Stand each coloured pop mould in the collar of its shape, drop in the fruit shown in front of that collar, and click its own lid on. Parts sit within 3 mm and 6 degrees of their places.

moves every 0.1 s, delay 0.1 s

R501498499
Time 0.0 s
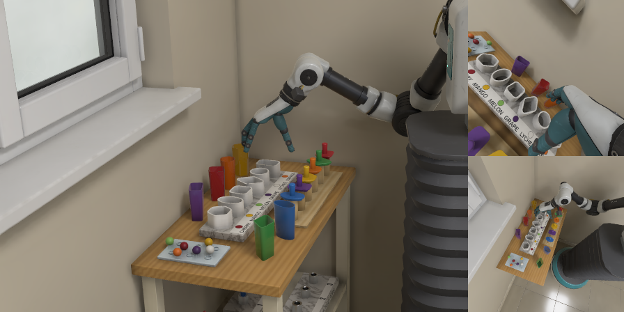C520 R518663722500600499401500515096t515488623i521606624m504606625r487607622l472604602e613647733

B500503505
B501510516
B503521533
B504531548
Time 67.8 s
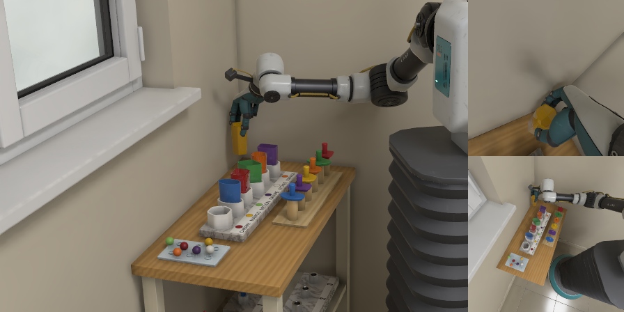C520 R498660765480598493465500594040t515517624i524572626m506572625r490541558l479541553e597625732

R495458462500490499500
R493469453500488500500
R493480448500487500500r500502499
R492490444500486500500
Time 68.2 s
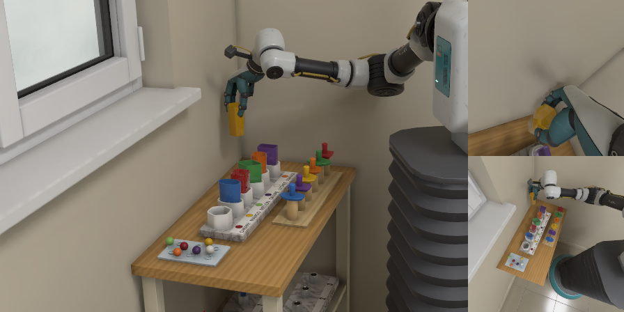C520 R496644750481598491453499588040t515517624i524572626m506572625r490542556l478542551e595621734

R492496442499486500500t500510499m501495499
R492499442499486500500t500508499i500496499m501496499
R492499442500486500500
R492499442500485500500
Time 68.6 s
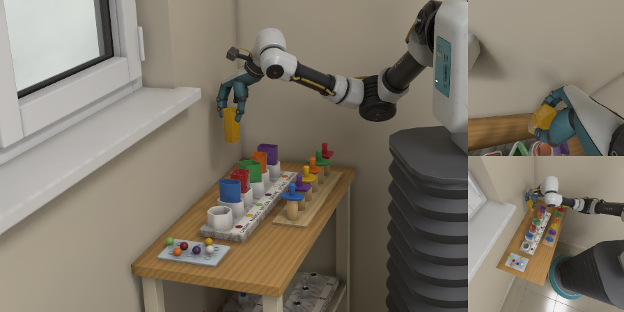C520 R493642728483598487437500578041t515517624i524572626m507572626r490543556l478542551e588634721

R492499442500485500500i499496499l500500501
R492499442500486500500
R493499443500486500500
R493502443500486500500
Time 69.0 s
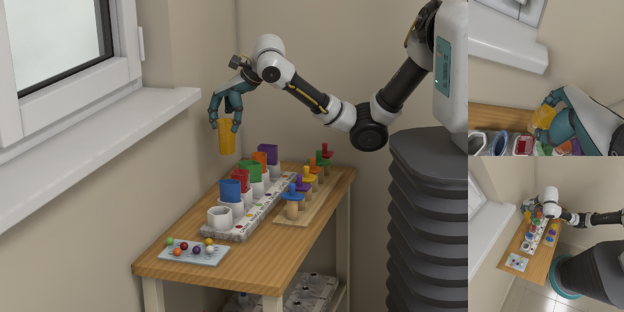C520 R490642705486598484423500564041t515516624i524572625m507572625r490543556l478542551e578645698

R493506443500486500500
R493515446500486500500
R494524451500487500500
R496534462500491500500
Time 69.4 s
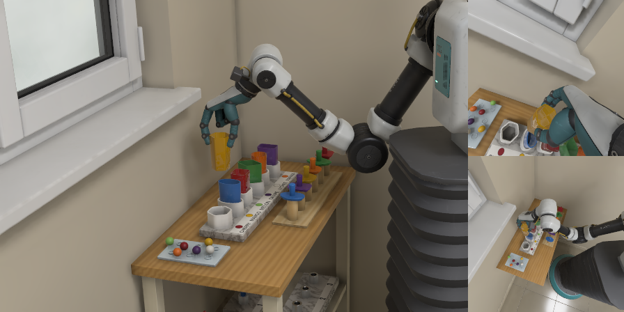C520 R487645683490598482412499548041t515516624i524572625m507572625r490543556l478542551e574649673

R498540473499494500500
R499536485499496500500
R500527494500498500500
R500513498
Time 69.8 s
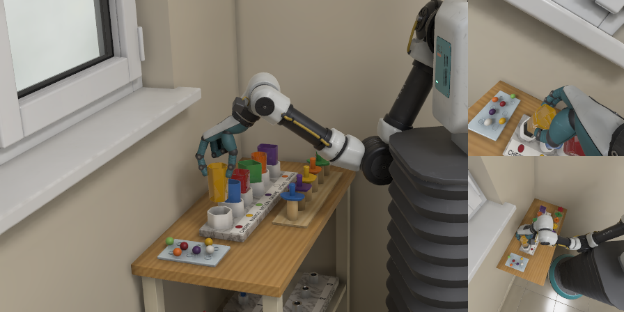C520 R485660671492598481408500538041t515516624i524572625m507572625r490543556l478542551e580652663

R501504499
hold
hold
hold
hold
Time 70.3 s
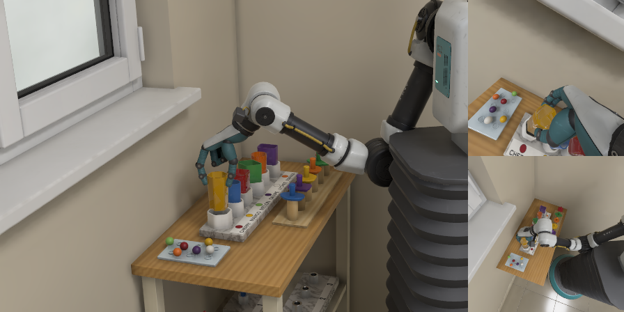C520 R485664671492598481408500538041t515516624i524572625m507572625r490543556l478542551e582653662

hold
R502498500
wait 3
R500504498502499500500
R500511498503499500500
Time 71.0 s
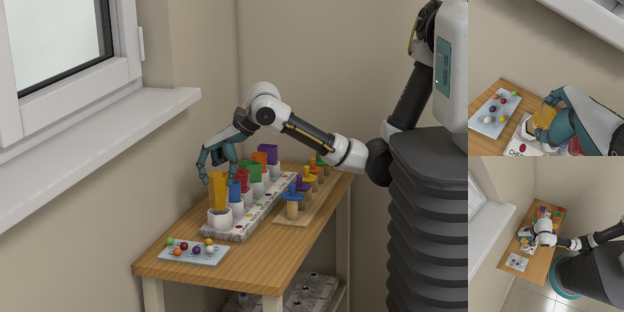C520 R485664671492598481408500538041t515516624i524572625m507572625r490543556l478542551e582653663

R501518498
R501520498501500500500
R501519499
R501516499
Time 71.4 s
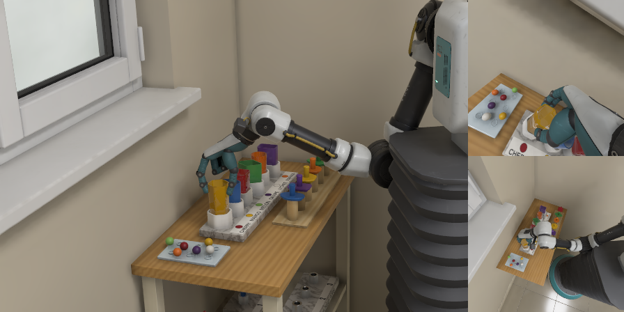C520 R485670671493598483407499537041t515516624i524572625m507572625r490543556l478542551e585654662

R501509499
hold
R501499499t501510499l501500499
hold
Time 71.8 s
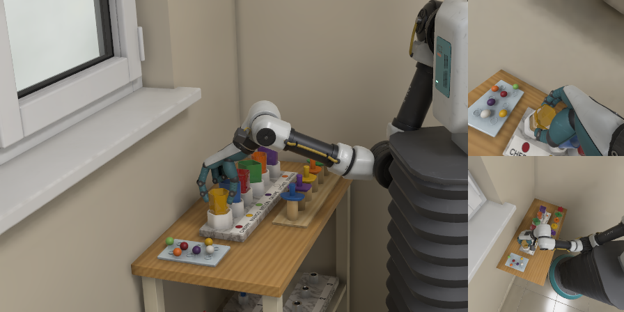C520 R485675671493598484407499537041t515517624i524572625m507572625r490543556l478542551e586655662

Rm499495498
Rt500505499i500498499m500498499
R500498499t499500500i500499500m501500500l500500501
R500497499t500498500i500502500m501502500
Rt500496500i500504500m500504500
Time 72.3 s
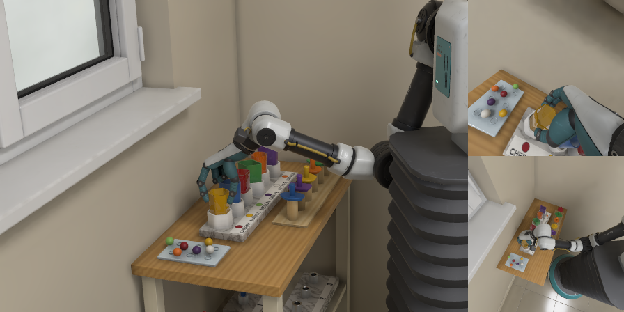C520 R485675671493598484407499537042t516516624i524573625m507573625r490543556l478542551e586655662

R501491499t500494500i500509500m499509500r500499502l500499501
R501481498501499500500t500495500i500507500r500498506l500500503
R500478494502496499500t500499500m500505500r500499504l500499504
R499484486504490499500m500501500r500498506
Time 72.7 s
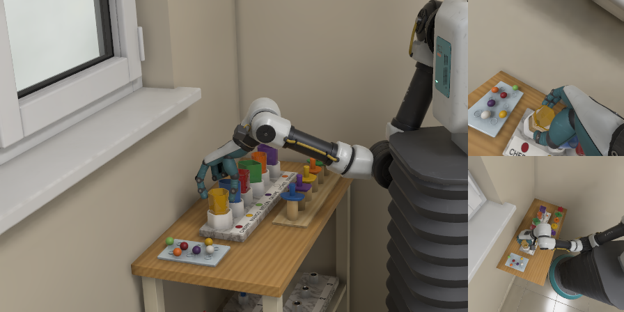C520 R485672671493598484407499537055t515511624i524580625m506580625r490542558l478541552e585654661

R497492480506485498500t500502500r500499505l501498505
R494497477507482498500l501498503
R490500477507482498500l501499503
R487501479507481499500r500500501
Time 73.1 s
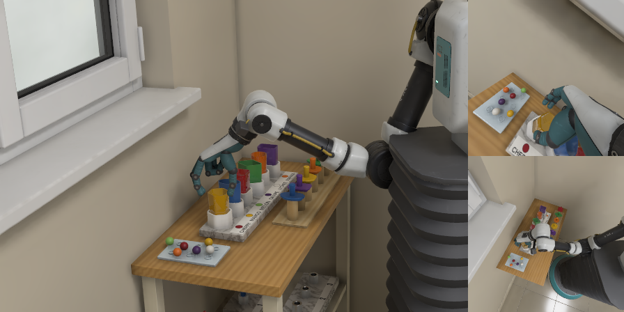C520 R484668664497599490402499520055t515512624i524581625m507582625r490541565l478539558e581652656

R482502481508481500500l500500501
R477502483508481500500l500500501
R471503484508482501500
R467505487508482501500
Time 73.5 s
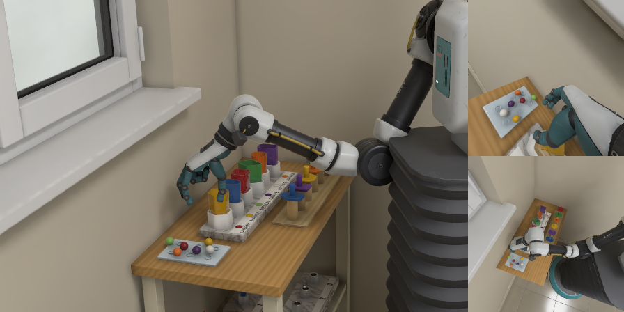C520 R477669657500600500400500494054t515512624i524581625m506581625r490541566l478539559e574648652

R464511489507482502500
R463519491506482503500
R470525493505486502500
R482525496503492502500
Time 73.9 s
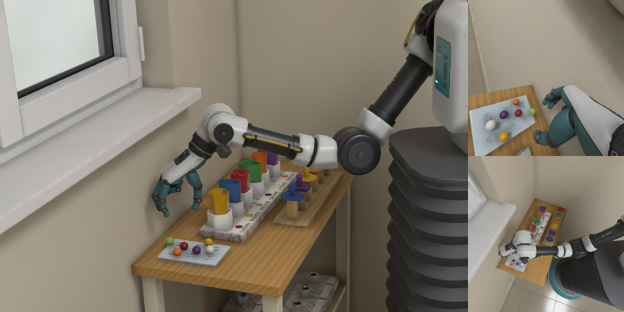C520 R462674653497599510405500469054t515512624i524581625m506581625r490541566l478539559e563641653

R493518498
R499509499500499501500
hold
hold
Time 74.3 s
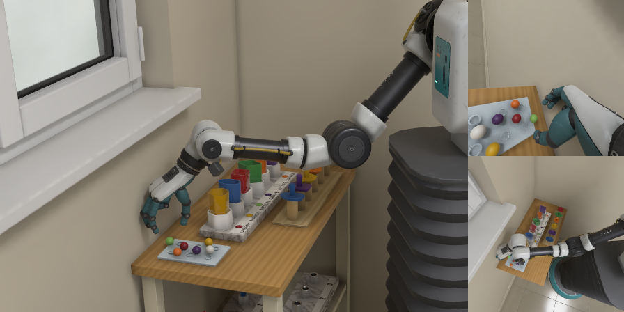C520 R457682652495599513408500462054t515512624i524581625m506581625r490541566l478539559e560638654

hold
R501503499t500506500i500494500m500494500
R502507499t500512500i500488500m500488500
R502511499t500503500i500499500m500499500
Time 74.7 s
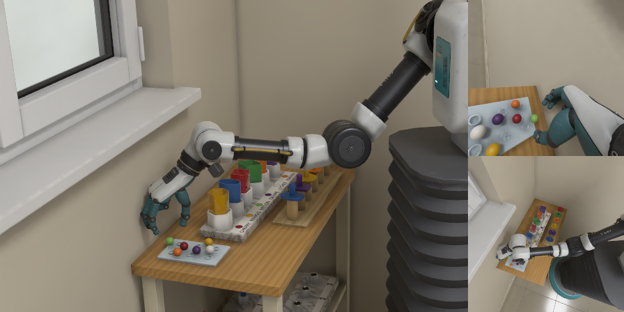C520 R457683652495599513408500462049t515515625i524579625m506579625r490541566l478539559e560638654

R501510500t500512498i499495499m500495498r500500499l501500499
R501510500t500503500i500496500m500496500r500500501l501500500
R501509499i500495500m500495500
R501510499t500500501i500497501m500497501l500500501
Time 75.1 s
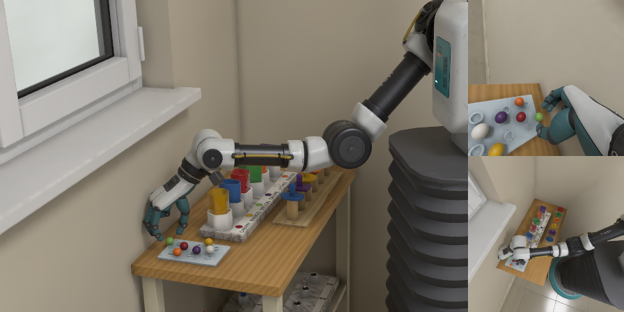C520 R457688652495599513408500462032t515524624i524571625m506571625r490541566l479539559e560638654

R501509499t500509498i500497499m500497499r500500499l500500499
R501505499t500501500i500499500m500499500r500499500l499500500
R501501499l500500501
Rl500500501
